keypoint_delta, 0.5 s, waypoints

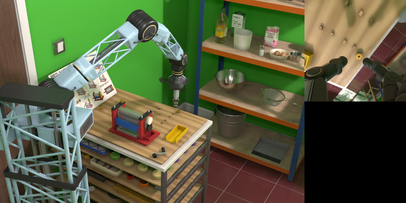R 137 1245 2106, -1 100 2, 9 -2 100, 37, tips 0 -31 176, 30 125 157, 0 29 178, -30 123 159. Base. Camera 1347, 0 51 86, 100 0 0

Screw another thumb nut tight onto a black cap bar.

R517533513515500499488499507t500500500i500500500m500500500r500503497 B500500500
